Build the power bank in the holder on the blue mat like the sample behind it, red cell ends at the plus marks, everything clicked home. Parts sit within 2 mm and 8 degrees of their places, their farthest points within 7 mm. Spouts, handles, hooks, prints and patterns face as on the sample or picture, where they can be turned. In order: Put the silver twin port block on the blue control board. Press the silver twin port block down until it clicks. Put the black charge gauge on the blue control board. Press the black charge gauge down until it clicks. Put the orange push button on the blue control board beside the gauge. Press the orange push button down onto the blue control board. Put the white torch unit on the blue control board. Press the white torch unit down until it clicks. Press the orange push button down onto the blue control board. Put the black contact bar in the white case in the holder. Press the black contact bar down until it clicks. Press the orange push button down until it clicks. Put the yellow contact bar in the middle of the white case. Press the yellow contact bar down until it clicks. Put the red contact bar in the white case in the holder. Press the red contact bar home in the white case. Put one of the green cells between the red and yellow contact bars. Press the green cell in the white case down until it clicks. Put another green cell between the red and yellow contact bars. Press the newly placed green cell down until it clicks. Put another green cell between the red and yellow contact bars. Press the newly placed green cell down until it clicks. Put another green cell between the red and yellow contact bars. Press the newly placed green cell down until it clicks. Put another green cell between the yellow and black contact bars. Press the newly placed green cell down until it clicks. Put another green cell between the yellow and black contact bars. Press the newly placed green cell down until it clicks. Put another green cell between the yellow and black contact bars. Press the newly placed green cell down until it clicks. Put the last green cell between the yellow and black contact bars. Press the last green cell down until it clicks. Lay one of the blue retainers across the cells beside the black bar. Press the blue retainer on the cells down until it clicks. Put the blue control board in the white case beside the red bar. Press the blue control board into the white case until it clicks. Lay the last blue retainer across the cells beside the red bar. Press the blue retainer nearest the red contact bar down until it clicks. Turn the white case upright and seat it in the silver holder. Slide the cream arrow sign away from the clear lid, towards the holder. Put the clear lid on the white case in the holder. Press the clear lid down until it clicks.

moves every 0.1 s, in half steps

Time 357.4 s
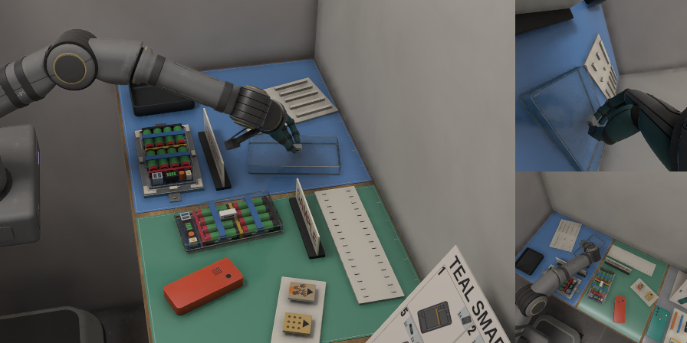C542 R515754555550587499503500600011t513527604i518550605m504551604e418692536

R500498500t500505499
hold
R500494500t500504499
R500472500t500502499i500497499m500501500
R498442499500502500500
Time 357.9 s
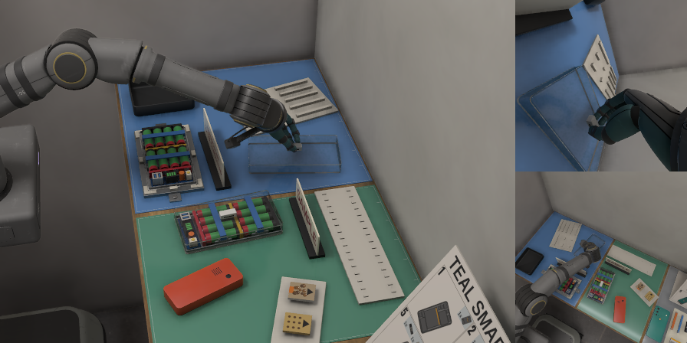C542 R515753555550587499503500600010t513527604i518550605m504550605e418691536

R481418499500512500500t501503500
R458410500500526500500
R425418501498544501500
R401436503498560501500t501504499m500499500
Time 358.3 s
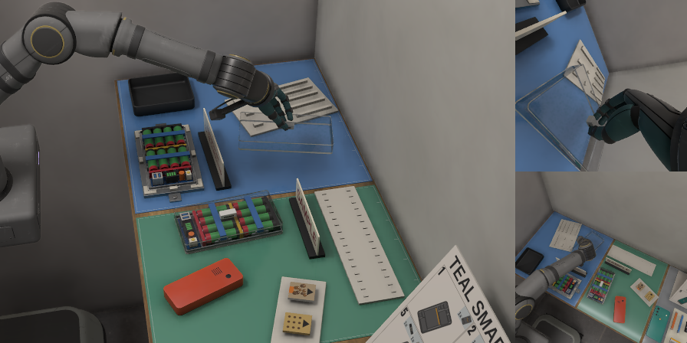C542 R510740555550587494514500599011t513527604i518549605m504551605e408677539

R384462501500570500500t501505499i499496499
R383484499500572500500t501506499i499495499m500498500
R401496498501560502500
R425500500499548502500t501506498i500494498
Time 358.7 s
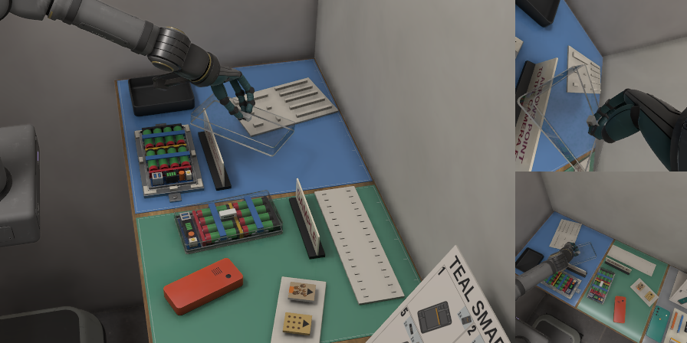C542 R487733555541587472557500582009t513528605i517550606m504549605e383661541

R441500499498538501500m500499500
R446500500498536501500t501505499i500495499
R448500501500534500500t501505499i500495499
R451500502500534500500t501506499i499494498
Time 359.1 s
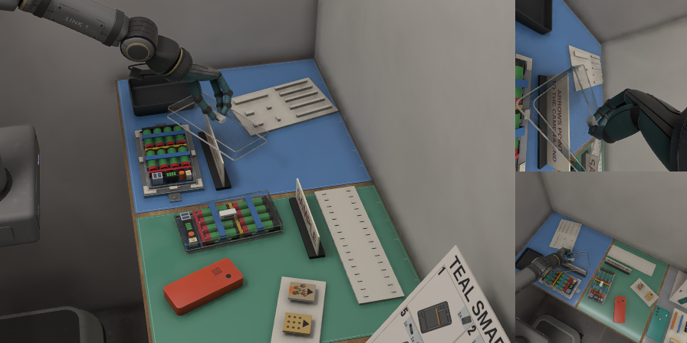C542 R476733554533587463574500567009t512528604i518549606m504549605e373658543

R452500502500532500500t501504499i499495498
R452498500500532500500t501503499i499496499
R452496500500532500500i500497499m500501500
R435506500500542500500t501502499
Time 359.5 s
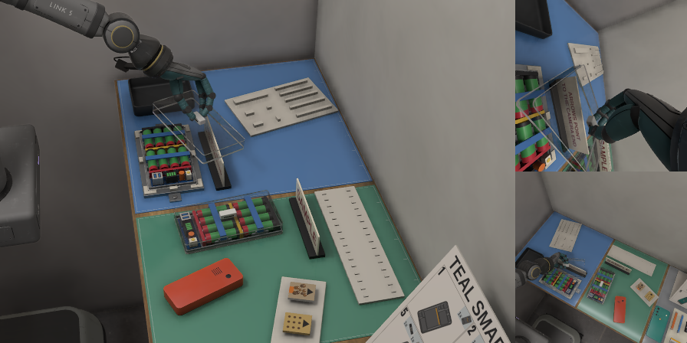C542 R467734554525587457586500551009t512527605i518549606m504549605e363659550

R416522500500552500500
R420540499499550498500t501504499i500496499
R443554498498538501500t502507499i500495499m500499500
R472550498498522501500t502508498i499494498
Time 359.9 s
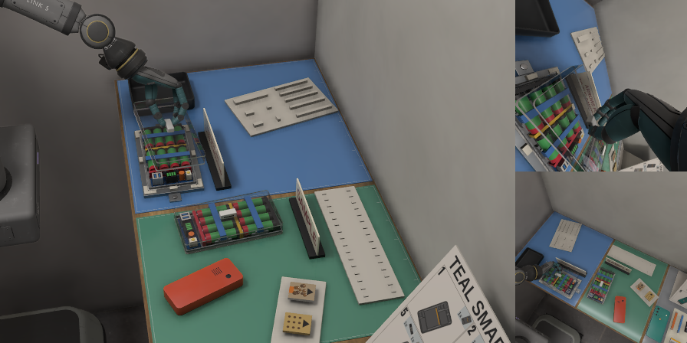C542 R453740554512587452597499524009t513527604i518549606m504549605e350667567

R489534497i499494498
R498514499t501504499i499495498
R499506498
R502502499t501503500i500496499
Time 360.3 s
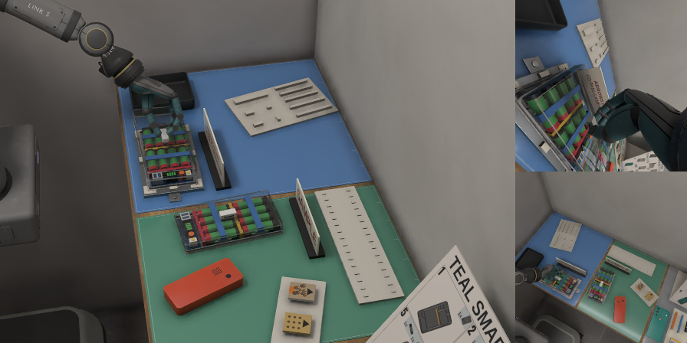C542 R451744554510586451598500519009t513528604i517549606m504548605e350670571

hold
Rt501503499m500501500
Ri500497499
Rt501502499
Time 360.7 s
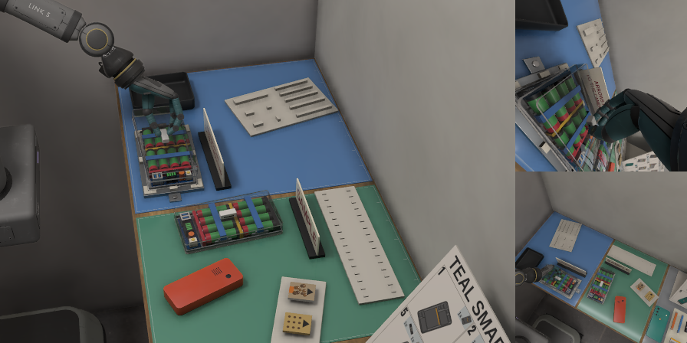C542 R451745554510586451598500520010t513527605i518549606m504549605e350670571

hold
Rt501503499
Rt500505499i499496499m500499500
Rt500506499
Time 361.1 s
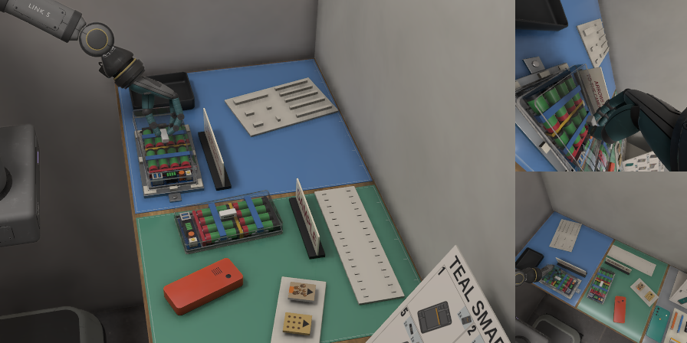C542 R451745554510586451598500520010t513527604i518549606m504549605e350670571

hold
Rt501505499i500495498
Rt501503499i500495498
Ri500496498m500501500
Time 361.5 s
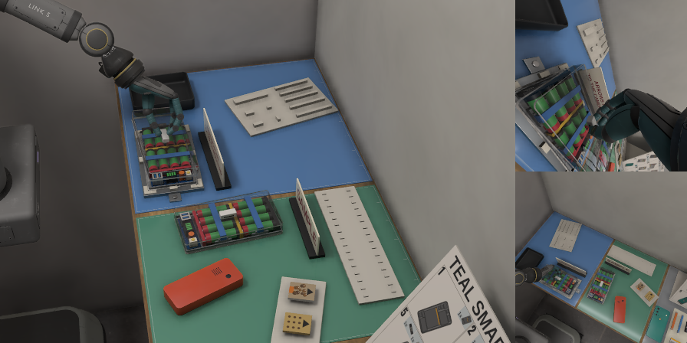C542 R451745554510586451598500520009t512527605i518549606m504548605e350670571

Rt501503499i500497499
hold
Rt501505499i500496499m500499500
Ri500495499
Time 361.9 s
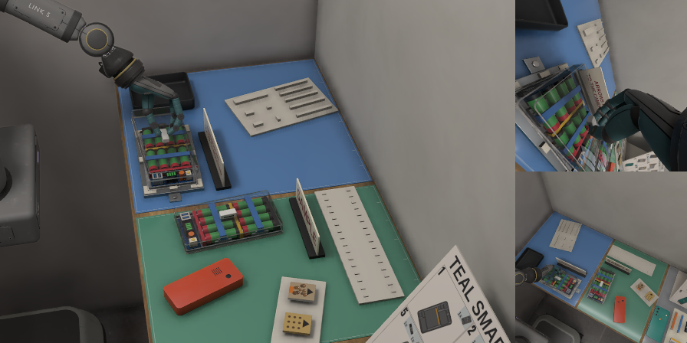C542 R451745554510586451598500520010t513527604i518549606m504549605e350670571

hold
R504502499503502503500
R506502498506508513500t501504499
R506506498507510517500t501503499i499496498m500501500
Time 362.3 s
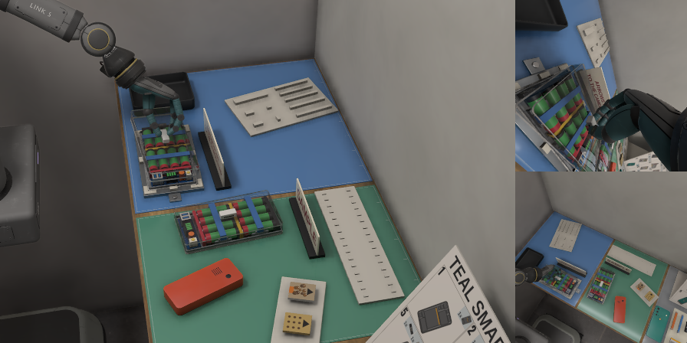C542 R451745554509587451598501519009t513527605i518549606m504548605e352669570

R504510499505508511500i499497499
R499516498
R496520501501500496500t501504499
R496520501498500494500t501505499i500496499
